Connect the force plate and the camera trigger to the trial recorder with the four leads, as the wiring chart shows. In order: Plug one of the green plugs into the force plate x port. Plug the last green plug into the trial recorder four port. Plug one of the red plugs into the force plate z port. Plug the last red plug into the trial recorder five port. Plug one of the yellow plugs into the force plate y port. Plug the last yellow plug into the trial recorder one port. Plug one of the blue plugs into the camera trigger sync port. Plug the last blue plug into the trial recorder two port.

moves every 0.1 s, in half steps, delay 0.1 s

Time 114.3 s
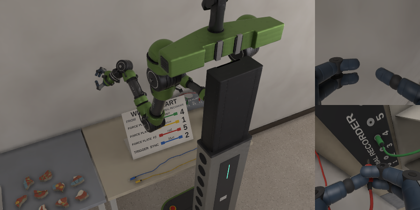C540 R505831662457589482510485402000t500493628i512499627m488512631e590779591 L401758630424535554477563426023t500520629i512481631m488481630e486776553

R549520483517460516500
R547530476517464514500
R537536468516470512500
R523540466513478509500
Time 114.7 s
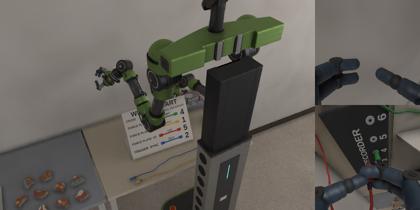C540 R513835659454587481531495405000t500493628i512499627m488512631e596780584 L401758630424535554477563426023t500520629i512481631m488481630e486776553

R512536469508486506500
hold
hold
hold
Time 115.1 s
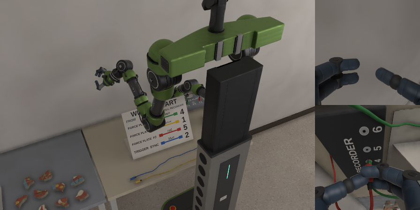C540 R514840656453586481537499407000t500493628i512499627m488512631e598781581 L401758630424535554477563426023t500520629i512481631m488481630e486776553

Rm500477482
hold
hold
hold
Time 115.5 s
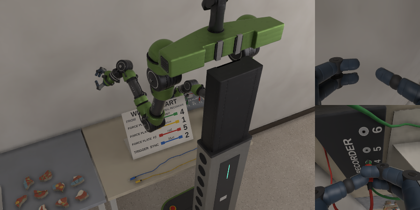C540 R514840656453586481537499407000t500493628i512499627m488512631e598781581 L401758630424535554477563426023t500520629i512481631m488481630e486776553

hold
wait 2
R504508499502498499500
R504514501501498498500
R504520501
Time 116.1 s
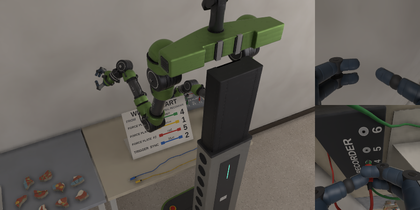C540 R514840656453586481537499407000t500493628i512499627m488512631e598781581 L401758630424535554477563426023t500520629i512481631m488481630e486776553

R504520501
R504518501502500499500t500512493m500477481
R502514499
R499510498
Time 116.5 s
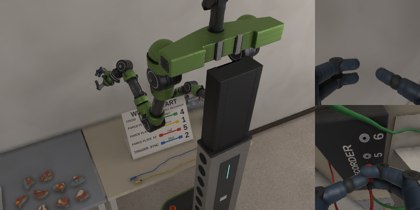C540 R515843656454587481538499407000t500493628i512499627m488512631e598780582 L401758630424535554477563426023t500520629i512481631m488481630e486776553

R497510497
R497508497
R495506497
R498506499
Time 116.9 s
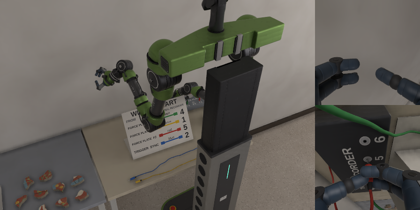C540 R514845656454587481538500407000t500493628i512499627m488512631e598780582 L401758630424535554477563426023t500520629i512481631m488481630e486776553

R499506498
hold
hold
Rt500512494
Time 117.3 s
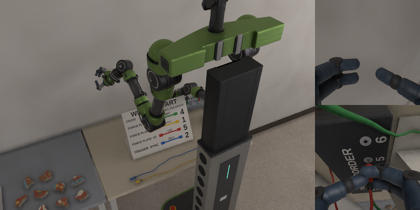C540 R514846656454587482537500407000t500493628i512499627m488512631e597780582 L401758630424535554477563426023t500520629i512481631m488481630e486776553

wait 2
R501504498
R501506498
R503508497
R503510497
hold
R503510497
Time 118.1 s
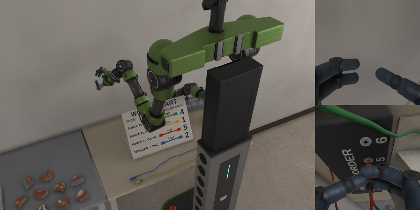C540 R514846656454587482537500407000t500493628i512499627m488512631e597780583 L401758630424535554477563426023t500520629i512481631m488481630e486776553

R501510498t500511495m500477480
R501508498
R501510498
R503512497
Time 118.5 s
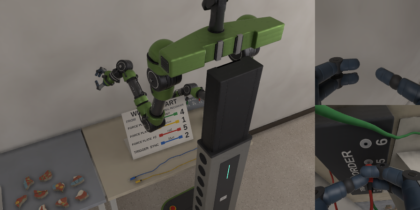C540 R514847656454587482537500407000t500493628i512499627m488512630e597780583 L401758630424535554477563426023t500520629i512481631m488481630e486776553

R503514497
R503518495
R503520495
R503520495
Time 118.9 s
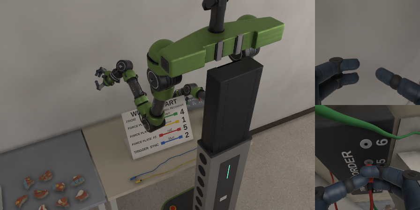C540 R514847656454587482537500407000t500493628i512499627m488512630e597780583 L401758630424535554477563426023t500520629i512481631m488481630e486776553

R503522495
Rt500516487m500481491
hold
hold
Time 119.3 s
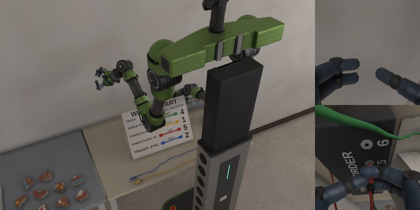C540 R514848656453587482537501407000t500494627i512499627m488513630e597780583 L401758630424535554477563426023t500520629i512481631m488481630e486776553

hold
hold
hold
R504518493
R504520493
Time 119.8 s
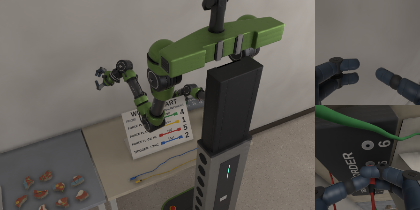C540 R513848656453587482537501407000t500495625i512499626m488514630e597780583 L401758630424535554477563426023t500520629i512481631m488481630e486776553

hold
R506522492
R506522492
R506524492
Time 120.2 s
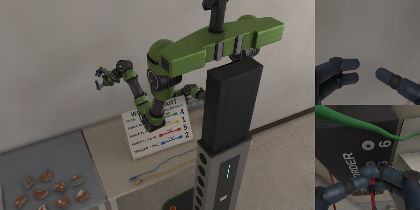C540 R513848657453587482537501407000t500495625i512499626m488514630e597780583 L401758630424535554477563426023t500520629i512481631m488481630e486776553

hold
Rt500513491
hold
hold
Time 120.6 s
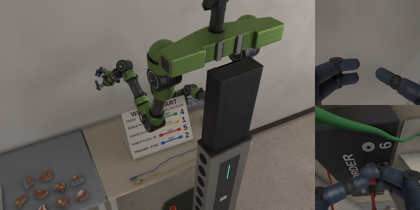C540 R513849657453587482537501407000t500495624i512499626m488514630e597780584 L401758630424535554477563426023t500520629i512481631m488481630e486776553

hold
R505522490
R505524490
hold
R504524491
hold
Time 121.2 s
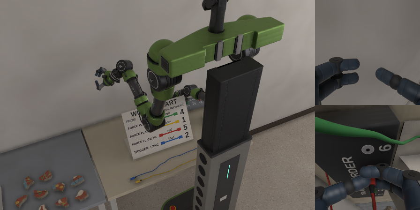C540 R514850657453587482537501407000t500495624i512499626m488514631e597780584 L401758630424535554477563426023t500520629i512481631m488481630e486776553

R504520493
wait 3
R504516491t500507496i500497498m500489496
R504510491t500500501i500499500m500499500
R504506491t500498500i500501500m500501500
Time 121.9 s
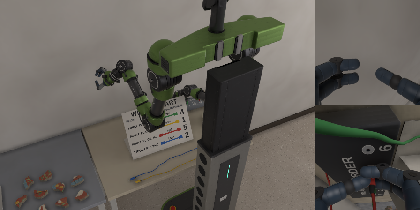C540 R514850657453587482537501407000t500495624i512499626m488514631e597780584 L401758630424535554477563426023t500520629i512481631m488481630e486776553

R502500493t500498500i500502500m500502500
R501492496t500497500i500504500m500503500
R503486495t500492502i500513502m500507500
R505482496t500487503i500515503
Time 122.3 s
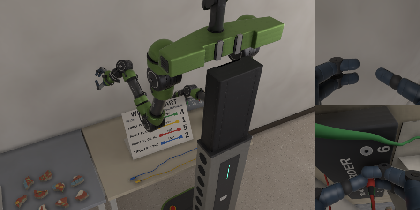C540 R514850656454587481537500407001t500491625i512502626m488517631e597781583 L401758630424535554477563426023t500520629i512481631m488481630e486776553

R508478500t500488504i500513504m500502500
R514472504t500495503i500508503m500499500
R521464508i500505502
R537448514498500499500
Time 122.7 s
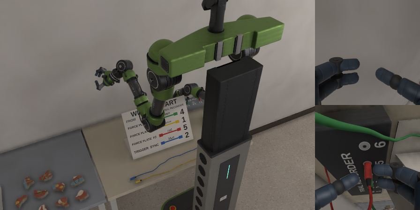C540 R515846656454587482537500407022t500479629i512517630m488520631e598781582 L401758630424535554477563426023t500520629i512481631m488481630e486776553

R554434520497502497500
R567420522492506488500
R573414520487512479500
R563424517484520467500
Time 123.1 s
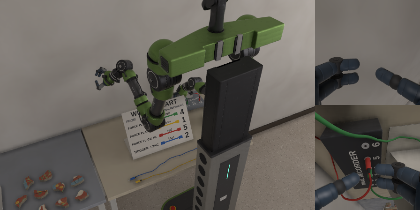C540 R525834660458588480535495406022t500480629i512519630m488519631e599781580 L401757630424535554477563426023t500520629i512481631m488481630e486776553

R552438514483528457500
R546450507489530447500
R548450500497530440500
R564440485505522432500
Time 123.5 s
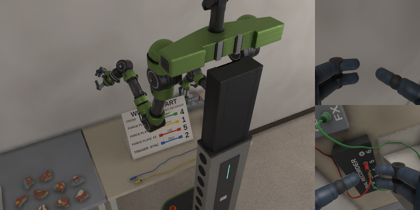C540 R533826661478595478518482403022t500480629i512519630m488519631e596780585 L401758630424535554477563426023t500520629i512481631m488481630e486776553

R580428466510512426500
R588418439510502422500
R584414411510492420500
R557422381511488424500
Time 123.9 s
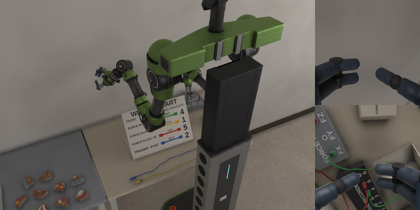C540 R545816656511598484507483402022t500480629i512519630m488519631e595780585 L401758630424535554477563426023t500520629i512481631m488481630e486776553

R531438357515488429500
R518472342521486437500
R528506340526484447500
R555540355522480454500
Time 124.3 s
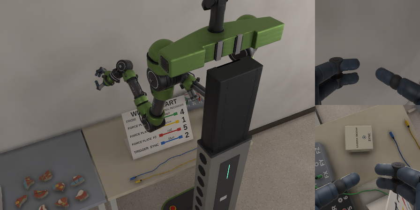C540 R552807635547588495509489401022t500480629i512519630m488519631e599781581 L401758630423535554477563426023t500520629i512481631m488481630e486776553

R584564373515476460500
R601582391504472465500
R611592401493470469500
R610598405483470472500
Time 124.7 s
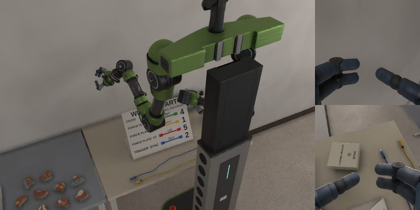C540 R567818613566575510522494403022t500480629i512519630m488519631e619778577 L401758630424535554477563426023t500520629i512481631m488481630e486776553

R608600406476472476500
R606600406471474479500
R605598409468476482500
R606596413467478487500
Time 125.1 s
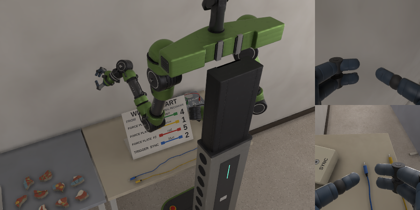C540 R583834599573567512535478409022t500480629i512519630m488519631e633774583 L401758630424535554477563426023t500520629i512481631m488481630e486776553

R603594418468482491500
R597588426470486496500
R587580435473492500500
R572564448475496501500
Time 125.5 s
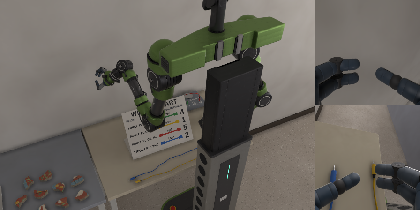C540 R597846588575566509542464417022t500480629i512519630m488519631e638771592 L401758630424535554477563426023t500520629i512481631m488481630e486776553

R557548460480498502500
R536530475
hold
hold
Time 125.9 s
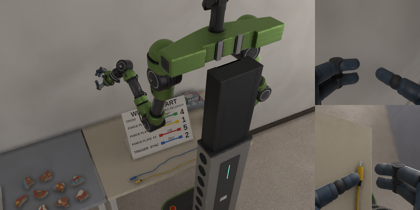C540 R606854582574567504543456421022t500480629i512519630m488519631e639769602 L401758630424535554477563426023t500520629i512481631m488481630e486776553

R503502495
hold
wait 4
R499502498
hold
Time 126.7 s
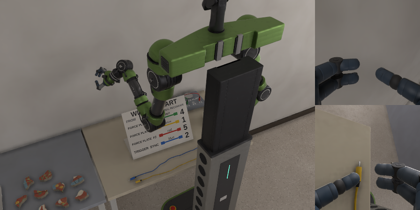C540 R606854582574567503543455422022t500480629i512519630m488519631e639769602 L401758630424535554477563426023t500520629i512481631m488481630e486776553

R497502497
hold
R499500498
hold
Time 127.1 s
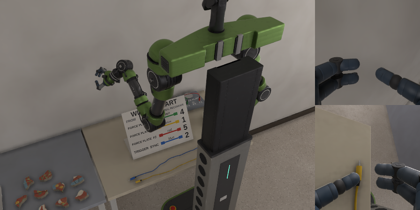C540 R605854582574567503543455422022t500480629i512519630m488519631e639769602 L401758630424535554477563426023t500520629i512481631m488481630e486776553

hold
R503512503501502502500m500499499
R506524507503502503500t500506498i500496499m500495498
R507532508t500503500i500497500m500496500
R506534507t500505498i500496499m500496499
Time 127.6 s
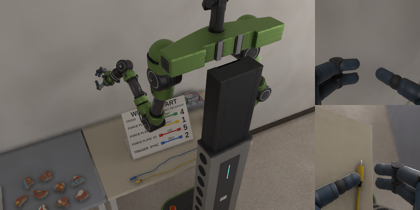C540 R606856582574567503543456421017t500483629i512517630m488517630e639769601 L401758630424535554477563426023t500520629i512481631m488481630e486776553

R503530503t500511493i500491496m500491496
R502526501t500502499i500498499m500498499
R500520500t500505498i500495499m500495499
R499516498t500494505i500503503m500503503
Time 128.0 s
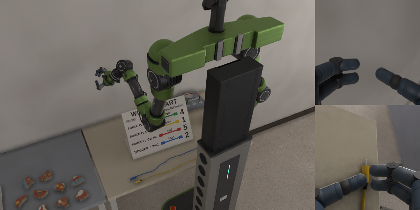C540 R607862583574568503543457421005t500489626i512511628m488511628e638770600 L401758630424535554477563426023t500520629i512481631m488481630e486776553

R499512498m500503502
R499510498
hold
R499504498i500501500
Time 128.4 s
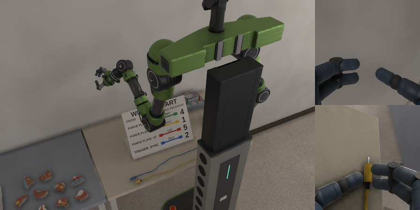C540 R606863583574568503543457421011t500486629i512514631m488514630e637770600 L401758630424535554477563426023t500520629i512481631m488481630e486776553

R501504498
hold
Rt500498501
hold
Rt500497502
hold
Rt500503501i500495500m500495500
hold
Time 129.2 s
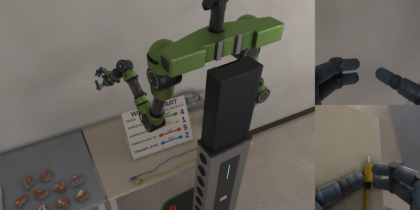C540 R606864583573568503543457420011t500486628i512514631m488514630e637770600 L401758630424535554477563426023t500520629i512481631m488481630e486776553

R501502498t500504501i500495500m500495500
Ri500495500m500501500
Rt500498501i500495500m500501500
Rt500501500i500500499m500499499
